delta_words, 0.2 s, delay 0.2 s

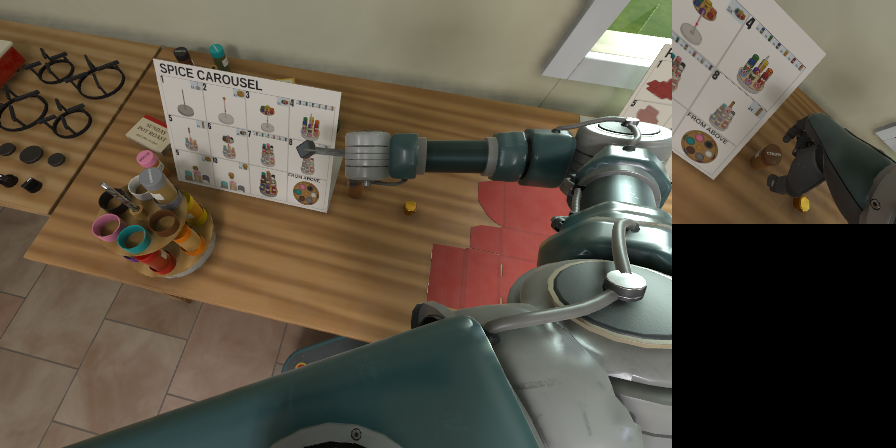R 41 592 400, -2 100 1, 12 -1 99, 36, tips 15 12 124, 15 82 125, 7 44 74, -10 41 65, -21 39 59. Base. Head -17 66. Camera 733, 0 91 41, 100 0 0

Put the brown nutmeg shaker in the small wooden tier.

R right 6 down 23 away 13 cw 1 tipright 1 close 1t500500500i500500500m500500500r500500500l500500500 B500500500 E501500
